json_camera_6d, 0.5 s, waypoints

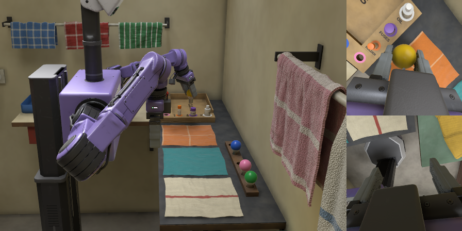R -54 63 1180, -1 94 34, 3 34 -94, 94. L 87 -111 1957, 33 76 55, 62 27 -74, 43. Base. Camera 735, 1 -94 -34
{"right": {"position": [-0.054, 0.063, 1.180], "rotation": [0.999, -0.001, 0.034, 0.032, 0.344, -0.939], "gripper": 0.094}, "left": {"position": [0.087, -0.111, 1.957], "rotation": [0.711, -0.588, 0.386, 0.620, 0.266, -0.738], "gripper": 0.043}, "base": [0.000, 0.000, 0.000]}

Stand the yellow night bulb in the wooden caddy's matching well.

{"right": {"position": [-0.054, 0.063, 1.181], "rotation": [0.999, -0.001, 0.033, 0.032, 0.343, -0.939], "gripper": 0.094}, "left": {"position": [-0.008, -0.173, 2.152], "rotation": [0.424, -0.671, 0.609, 0.887, 0.170, -0.430], "gripper": 0.041}, "base": [0.000, 0.000, 0.000]}
